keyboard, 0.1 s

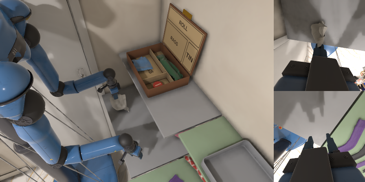R -60 1083 439, 19 98 7, 90 -15 -41, 46. L -202 1002 821, 3 100 2, 36 1 -93, 3. Base. Camera 1196, -4 75 65, 100 5 0

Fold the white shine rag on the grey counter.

L> a3 f7 s10 x3
